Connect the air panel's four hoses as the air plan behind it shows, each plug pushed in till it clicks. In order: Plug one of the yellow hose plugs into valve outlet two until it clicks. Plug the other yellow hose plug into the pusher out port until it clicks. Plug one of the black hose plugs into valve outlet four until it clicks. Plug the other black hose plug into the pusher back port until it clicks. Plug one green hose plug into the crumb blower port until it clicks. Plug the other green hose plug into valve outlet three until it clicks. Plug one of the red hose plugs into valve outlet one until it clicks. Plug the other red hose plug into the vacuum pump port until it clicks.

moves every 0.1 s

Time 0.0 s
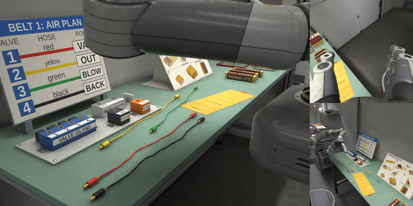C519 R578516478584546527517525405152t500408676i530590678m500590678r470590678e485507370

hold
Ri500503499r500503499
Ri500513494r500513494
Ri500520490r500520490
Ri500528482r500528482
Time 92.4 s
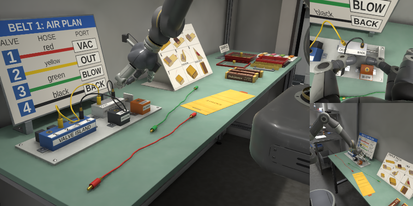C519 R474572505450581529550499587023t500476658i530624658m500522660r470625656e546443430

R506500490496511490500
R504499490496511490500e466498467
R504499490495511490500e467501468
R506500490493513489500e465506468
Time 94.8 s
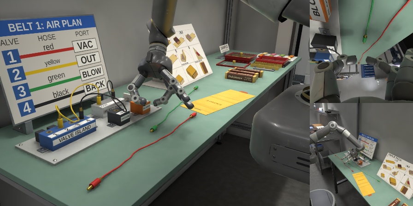C519 R497580471485578439593489464023t500476658i530624658m500522660r470625656e516470431

R508513491493507502500
R506512493497504501500
R504511496
R502507498
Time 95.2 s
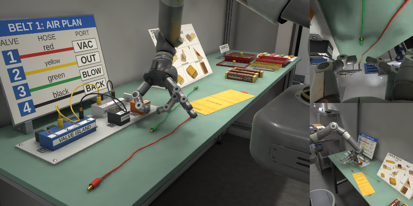C519 R499585469481575437591489460023t500476658i530624658m500522660r470625656e517472434

R501504500
R500502500
hold
hold
hold
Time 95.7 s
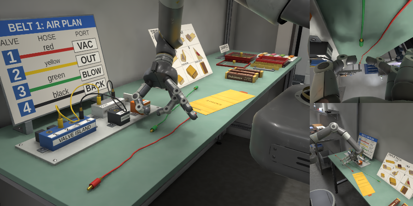C519 R499585469481575437591489460023t500476658i530624658m500522660r470625656e517473434

hold
hold
R500499501
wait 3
R500504499
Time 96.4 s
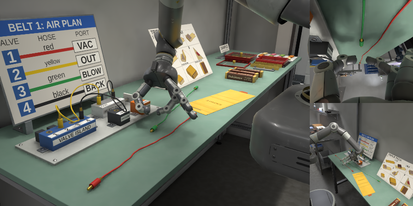C519 R499585469481575437591489460023t500476658i530624658m500522660r470625656e517473434

R501509499
R501513499499500500500
R501515500
R501516500
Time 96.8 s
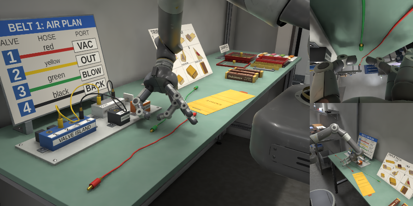C519 R499590469481575436591489460023t500476658i530624658m500522660r470625656e516477436

R501516499
R502514499
R501510499
R501507499
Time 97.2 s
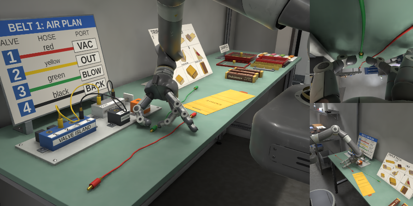C519 R500596468481575436591489460023t500476658i530624658m500522660r470625656e516480437

R501505499
R500502500
hold
hold
Rt500504500m500495500
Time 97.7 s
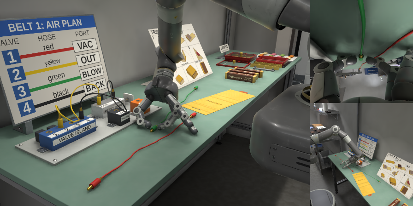C519 R500598468481575436591489460022t500476658i530624658m500522660r470625656e515481438

hold
Rt500504500m500495500
Rt500504500m500495500
Rm500495500
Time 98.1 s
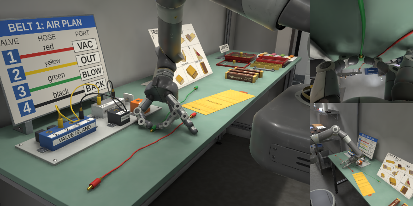C519 R500598468481575436591489460012t500481658i530624658m500516660r470625656e515481437

Rt500503500m500495500
Rt500504500m500495500
Rt500504500m500499500
Rt500505497i500499500m500491495r500497503
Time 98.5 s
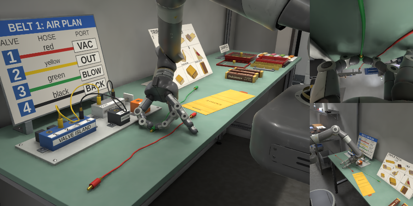C519 R500597468481575436591489460007t500483659i530624658m500513661r470625656e515481437

Rt500510493i500496503m500481487r500494505
Rt500515489i500493506m500473480r500493506
Rt500514490i500491507m500476483r500492506
Rt500515489i500491507m500473481r500492506
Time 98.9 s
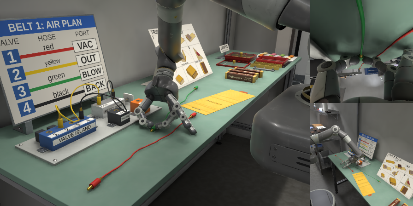C519 R500597468482575436591488460006t500483658i530619662m500513660r470617663e515481437

Rt500517488i500490507m500471478r500492506
Rt500518487i500492506m500469477r500492505
Rt500520486m500467476r500492505
Ri500492506r500492505
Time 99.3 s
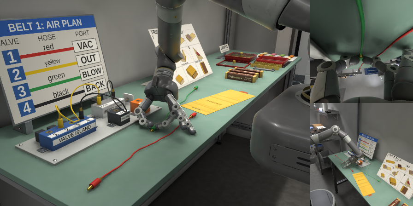C519 R500597468482575436591487460006t500483659i530617663m500512661r470607670e515481437

R499497500r500492505
R498488500m500468475r500492505
R497479501502499501500i500492505r500492504
R497472502504497499500t500519487i500495503m500469477
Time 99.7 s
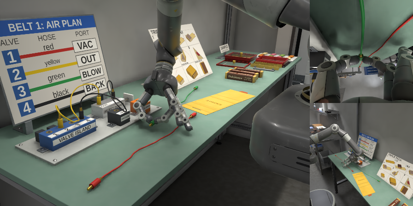C519 R499591469483576438591489461006t500483659i530608670m500512661r470598675e516477436

R495471504509495498500t500516489i500495503m500474481r500496502
R494476509515492496500t500518488i500493504m500472479r500497501
R493481512518490495500t500520486i500494503m500469476
R493485513519489495500m500468475
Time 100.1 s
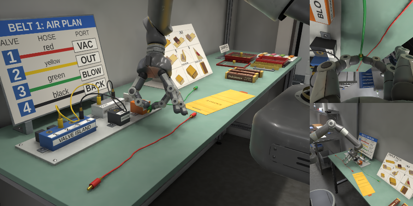C519 R497581473494589455595491470006t500483659i530601674m500512661r470594677e513467424

R494488513520489495500i500497501
R494489513521490496500i500496502r500501500
R494489512522490497500i500496502
R494490512522490497500
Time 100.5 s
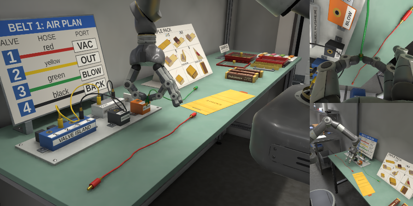C519 R494576480504599485598494483006t500483659i530597675m500512661r470595676e509460408

R494491512522490498500e492492459
R495492512521490498500i500498501
R496492511522490499500
R496493512522490500500
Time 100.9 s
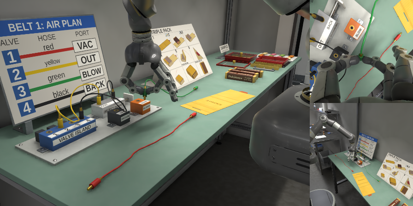C519 R492573486505598517600495496006t500483659i530596676m500512661r470595677e506456392

R496493512522490501500
R496494513522490502500
R496494514522491503500
R496494514522491504500
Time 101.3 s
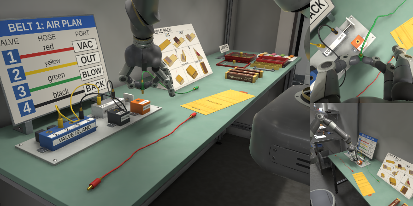C519 R490570492497588547599498510006t500483659i530595676m500512661r470595677e508452381

R496495514521491504500
R498497514518493503500
R498499514516494503500
R497500516515494504500
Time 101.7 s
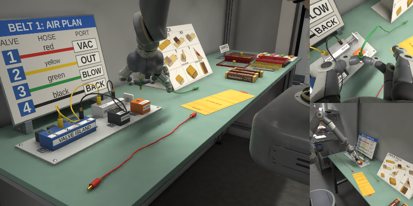C519 R488568499487573568598498520006t500483659i530595676m500512661r470595677e516445388

R496501517515494505500e520492543
R494505515511495504500
R494512510506496503500
R496513506503498502500t500519487i500499500m500471478r500499500
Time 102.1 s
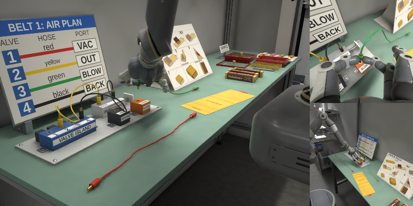C519 R486571505479562576596500526006t500483659i530595676m500512661r470595677e520445402

R500510504t500521485m500468475
R500507501t500519487i500498500m500470478r500499500
Rt500516489i500496502m500475482r500496502
R500501500t500513492i500493502m500480487r500494502
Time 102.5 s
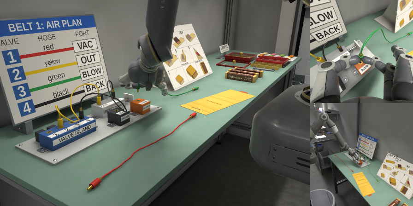C519 R486574506479561576596500527006t500483659i530592677m500512661r470592677e519447405

Rt500510493i500497501m500483489r500496501
Ri500501500r500501500
Ri500504499r500504499
hold
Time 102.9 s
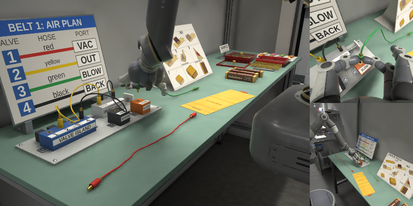C519 R486574506479561576596500527006t500483659i530592678m500512661r470592678e519447405

R500502500i500502499r500502499
R500505500
R500509501
R501512501
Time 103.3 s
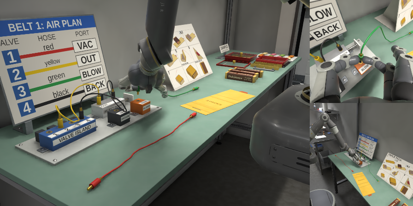C519 R486577506479561576596500527006t500483659i530593677m500512661r470593677e518448406

R501512500
R500509500
R500508500
R500506500
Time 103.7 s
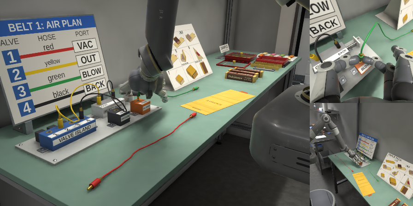C519 R486581506479561576596500527006t500483659i530593677m500512661r470593677e516451408

R500506500
R500506500
R500505500
Ri500501499r500501499
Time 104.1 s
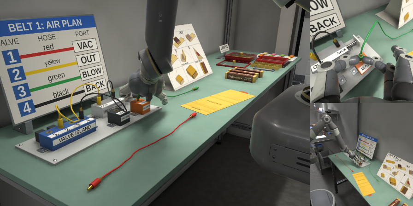C519 R486583506479561576596500527006t500483659i530593677m500512661r470593677e515453409

Rt500513492m500479486
Rt500515491m500476484
Rt500517489m500473480
R500503500t500520487m500470477
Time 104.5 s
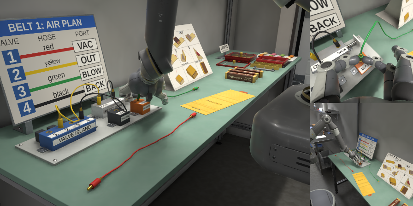C519 R486583506479561576596500527006t500483659i530594676m500512661r470594676e515453409

R500505500t500521486m500468475
R500506500
R501506500
R501505500
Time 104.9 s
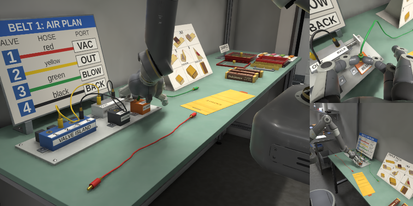C519 R486584506479561576596500527006t500483659i530594676m500512661r470594676e515454410

hold
hold
R500502500t500514491m500477485
R500501500500500500500t500503498m500494497
R500500501t500499500m500501500
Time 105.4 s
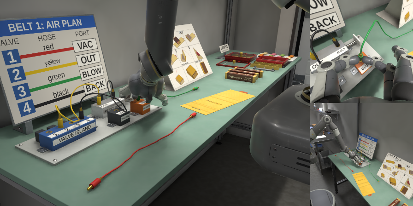C519 R486584506479561576596500527006t500483659i530594676m500512661r470594676e515454410

R500499502499500499500t500497500m500502500
R499498503497500499500t500496500m500504500
R499497504497500499500t500494500i500504498m500507500r500504498
R499498505497500499500i500517491m500508499r500517491
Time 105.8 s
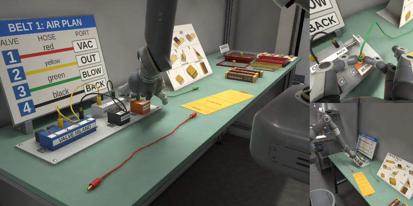C519 R486583507480564574596500527015t500478659i530596675m500517661r470596675e516453410

R499498504497500499500t500497499i500520489m500505499r500520489
Rt500500499i500516490m500502499r500517490
Ri500515489r500515489
Rt500502500m500499500r500511492
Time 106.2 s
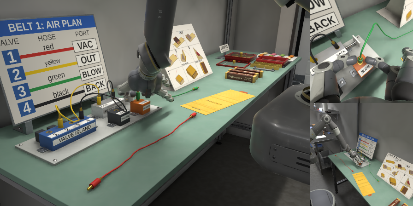C519 R486583508480565573596500527019t500477658i530618662m500520660r470618662e517452410

Rt500501500r500508494
Rt500504500i500505496m500496500r500504497
Rt500505500m500495500
hold
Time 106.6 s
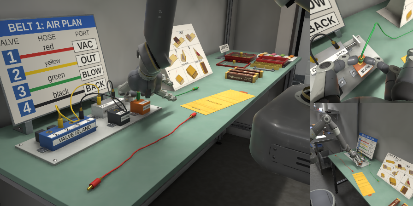C519 R486583508480565573596500527012t500481658i530625657m500516660r470625657e517452410

Rt500499500m500495500
Rt500499500m500499500
Rt500506496i500496504m500488493r500498502
Rt500515491i500493506m500478485r500495505
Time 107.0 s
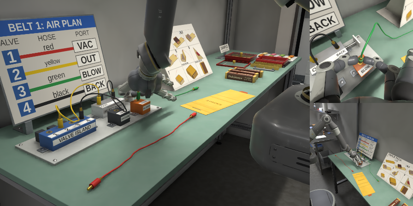C519 R486583508480565573596500527009t500481657i530624658m500513659r470624658e517452410

Rt500520487i500493506m500472479r500491508
R500500500i500492506m500473481r500491507
R500503500t500519489i500492506m500472481r500492506
R500506500t500519489i500492506r500492506
